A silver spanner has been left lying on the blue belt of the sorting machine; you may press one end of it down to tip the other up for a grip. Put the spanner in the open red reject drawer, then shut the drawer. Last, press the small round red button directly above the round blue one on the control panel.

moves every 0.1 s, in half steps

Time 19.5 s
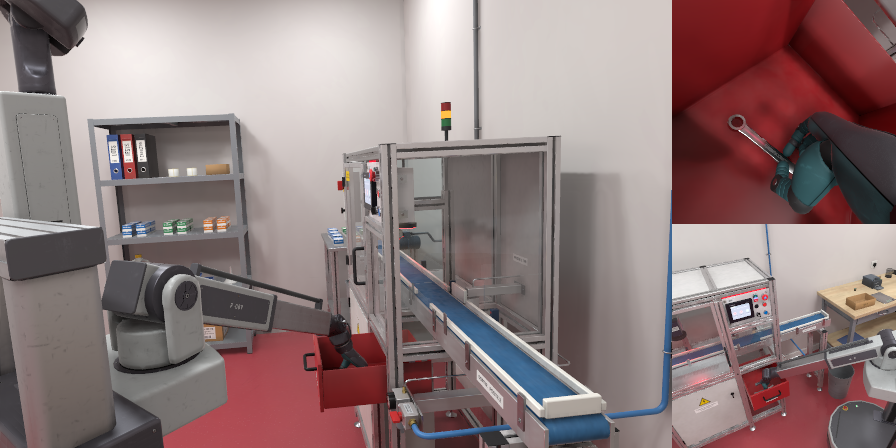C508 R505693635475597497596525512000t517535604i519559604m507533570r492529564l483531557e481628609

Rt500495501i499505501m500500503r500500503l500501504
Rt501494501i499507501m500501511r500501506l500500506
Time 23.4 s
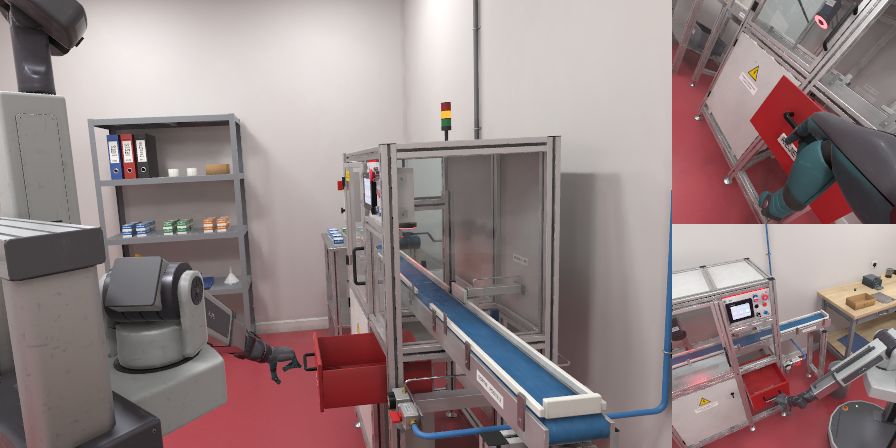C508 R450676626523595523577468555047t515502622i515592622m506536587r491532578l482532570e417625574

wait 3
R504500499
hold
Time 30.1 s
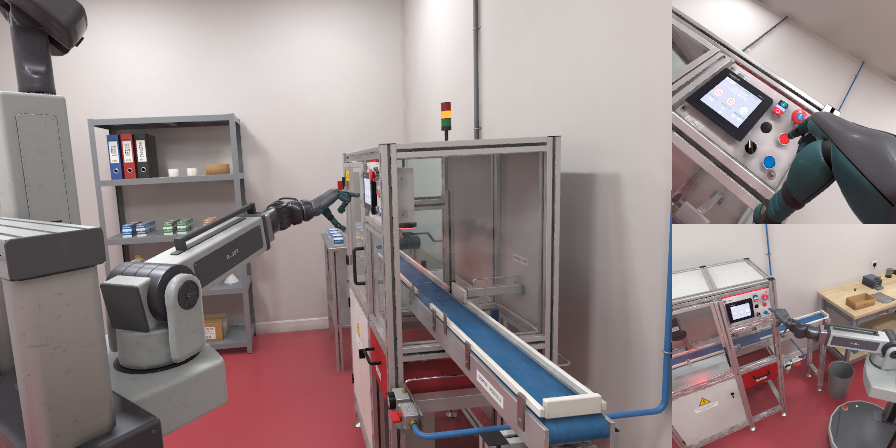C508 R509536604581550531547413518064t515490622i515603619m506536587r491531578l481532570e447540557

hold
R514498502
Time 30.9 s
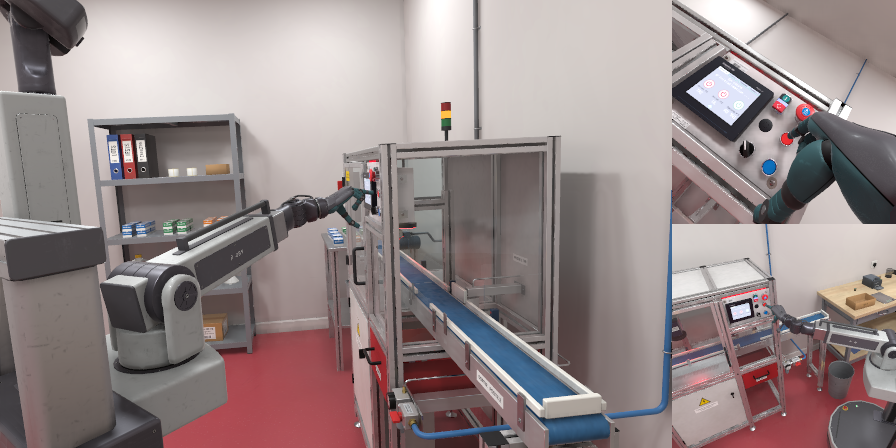C508 R521534606581550531547413518064t515490622i515603619m506536587r491531578l481532570e457538560

R531500503
R527500502
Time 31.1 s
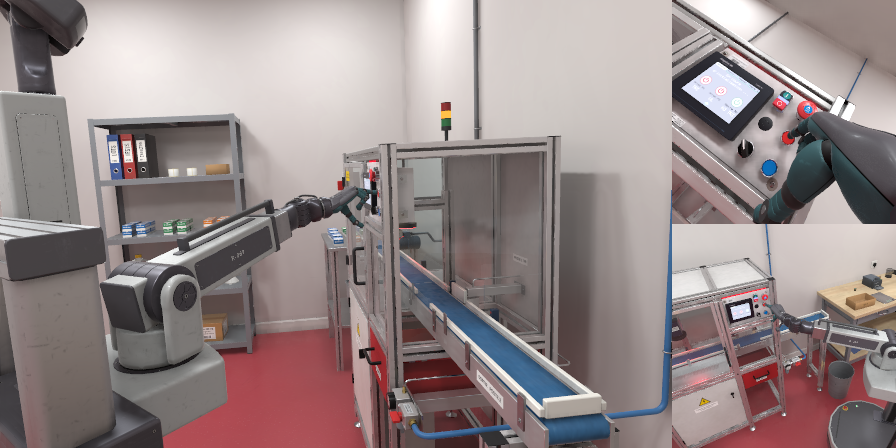C508 R524534606581550531547413518064t515490622i515603619m506536587r491531578l481532570e459538561

R525500502
hold
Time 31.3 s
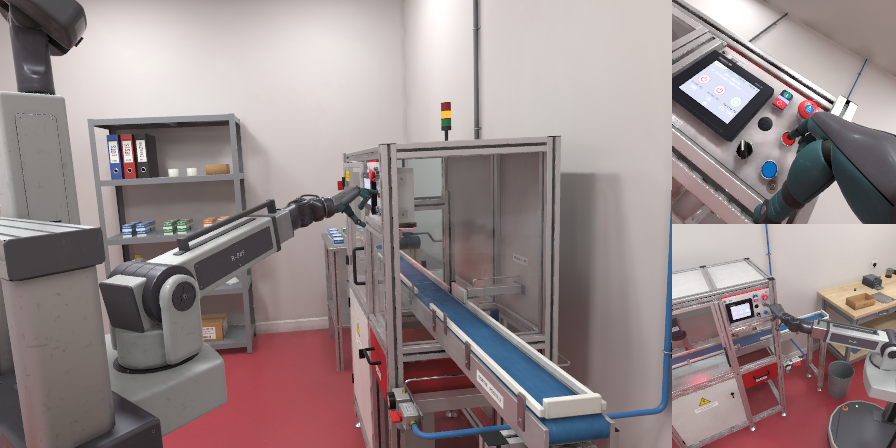C508 R525534606581549531546413518063t515490622i515600619m506536587r491531578l481532570e461539561

Ri501504499
hold
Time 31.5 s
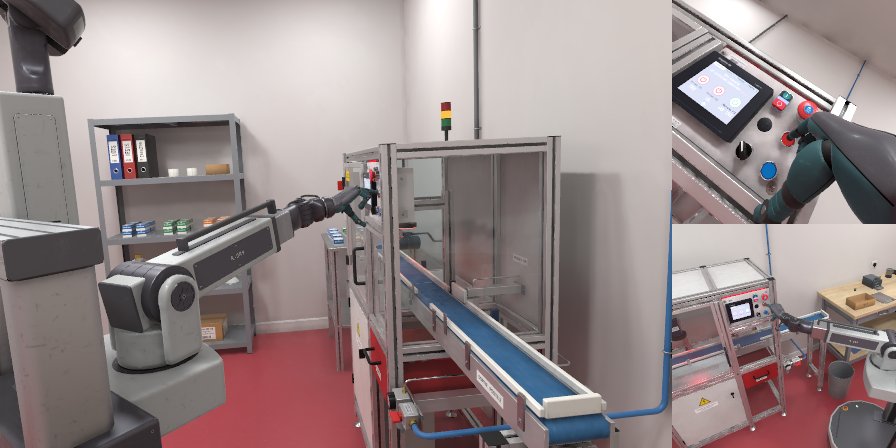C508 R525534606582548532545412517063t515490622i515600620m506536587r491531578l481532570e461539561

Ri501506498
R514504500i501507498
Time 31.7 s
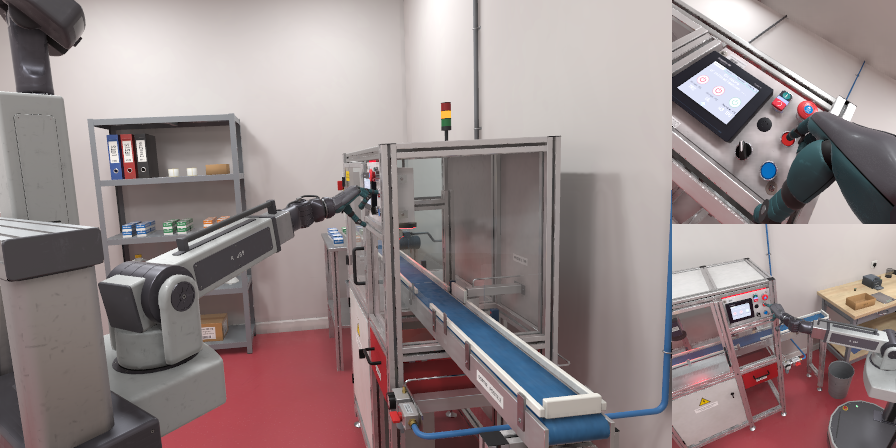C508 R525534606582548532545412517063t515490622i516599620m506536587r491531578l481532570e461539561

R504504499
R488504500i500508497
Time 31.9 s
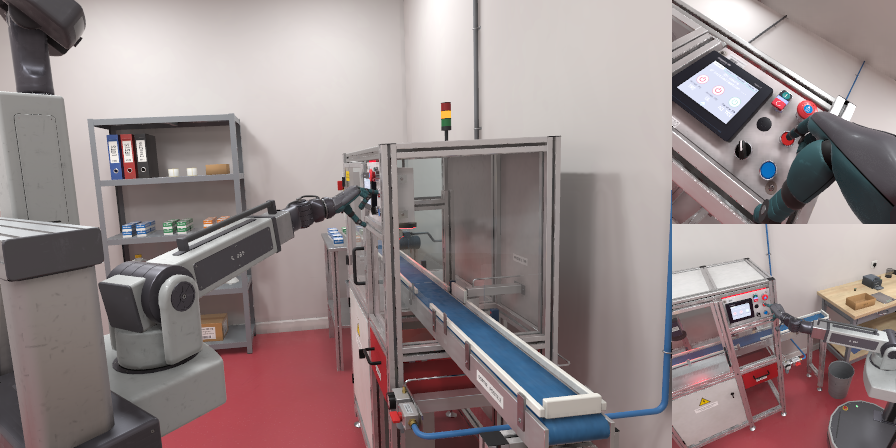C508 R525534606582548531545412517063t515490622i516601620m506536587r491531578l481532570e461539561

R464504501i500508497
R440504503
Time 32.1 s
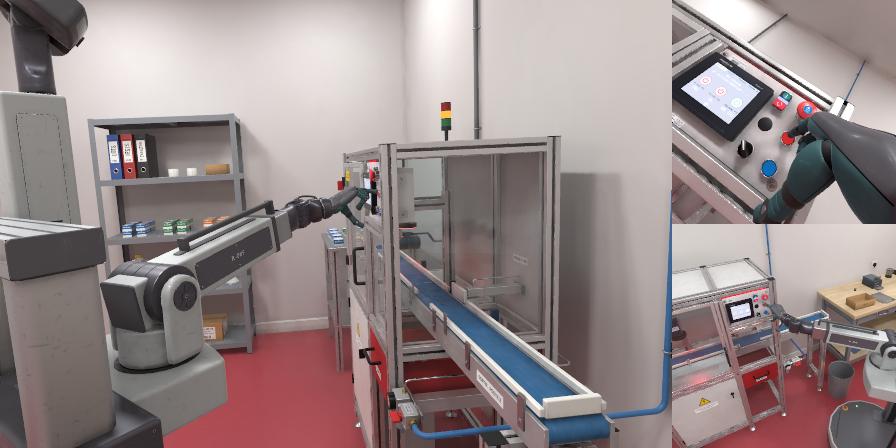C508 R522534606581549531546413517066t515490622i516606617m506536587r491531578l481532570e458539560

R423508510i499500500
R416512517i499496502
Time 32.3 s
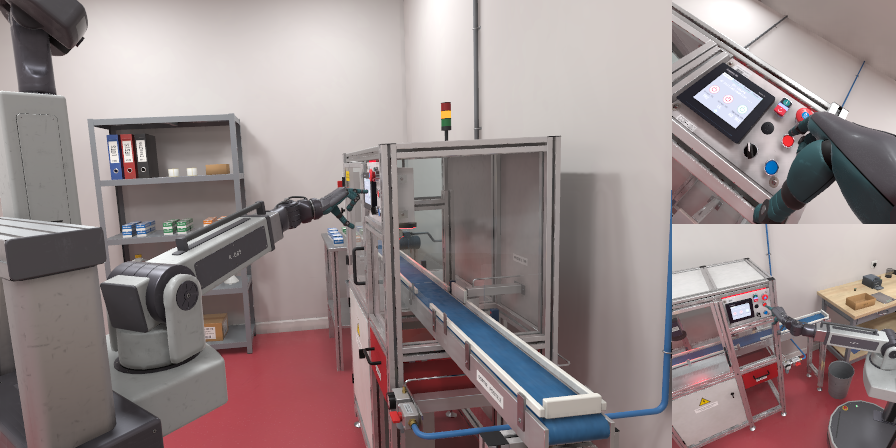C508 R513535607581549531546413517067t515490622i516608617m506536587r491531578l481532570e451539561

R422514520
R432514518
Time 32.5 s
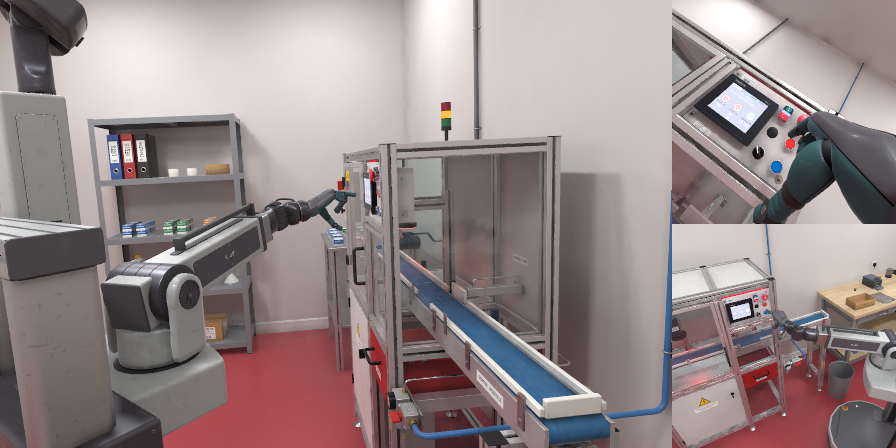C508 R504536609581549531546413517065t515490622i515605618m506536587r491531578l481532570e443540562

R449510514
R467506509
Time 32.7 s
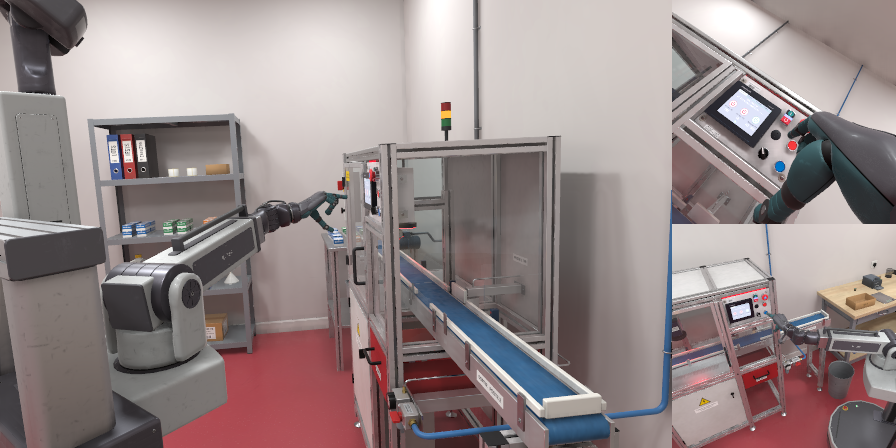C508 R498537610581549531546413517065t515490622i515604618m506536587r491531578l481532570e438541563

R486504504
hold
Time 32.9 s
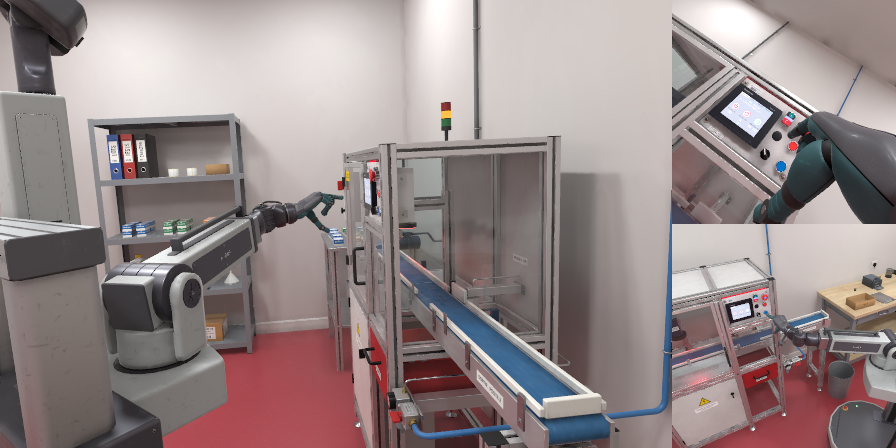C508 R496538611581550531546413517065t515490622i515604618m506536587r491531578l481532570e437542563

hold
hold
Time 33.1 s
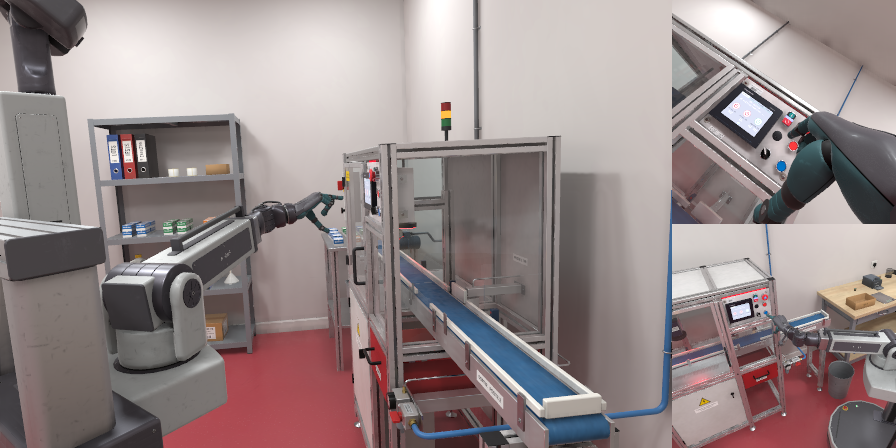C508 R496538611581550531547413518065t515490622i515604618m506536587r491531578l481532570e437542563

hold
hold
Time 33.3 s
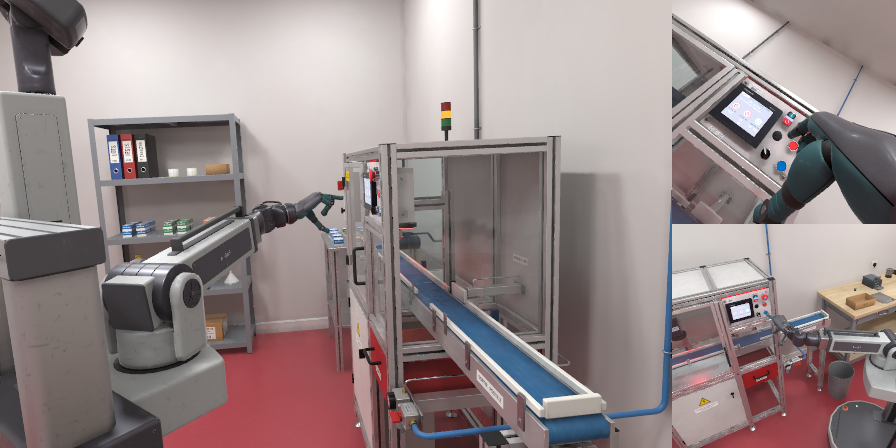C508 R496538611581550531547413518065t515490622i515604618m506536587r491531578l481532570e437542563

hold
hold
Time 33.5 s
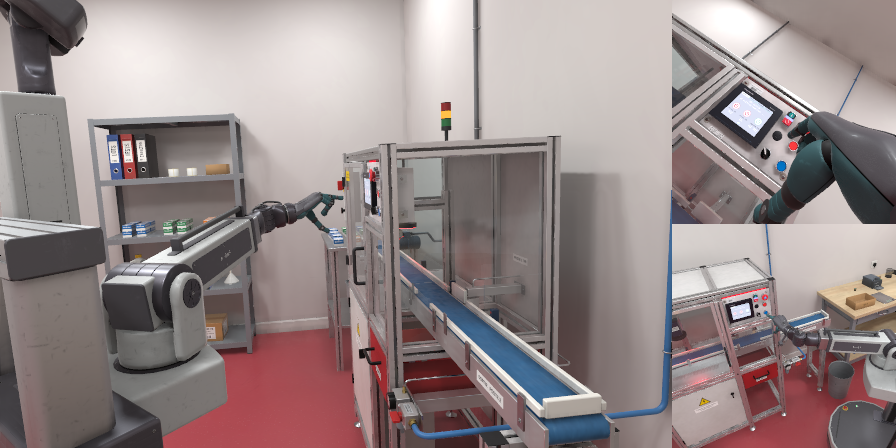C508 R496538611581550531547413518065t515490622i515604618m506536587r491531578l481532570e437542563

hold
hold
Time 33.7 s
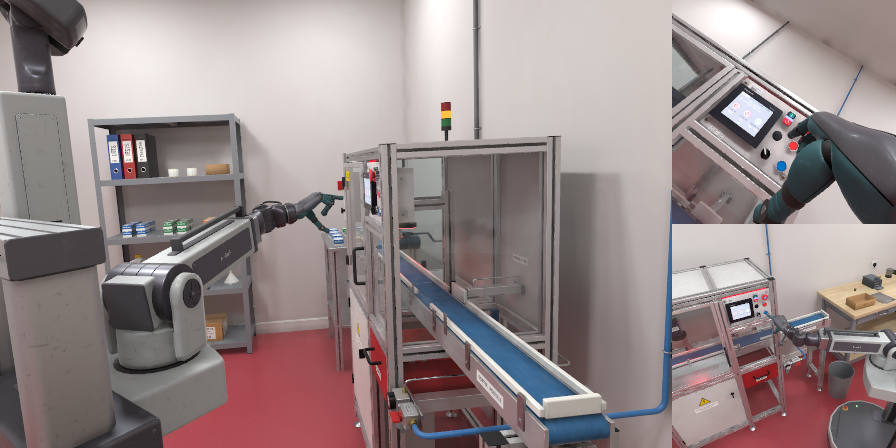C508 R496538611581550531547413518065t515490622i515604618m506536587r491531578l481532570e437542563

done
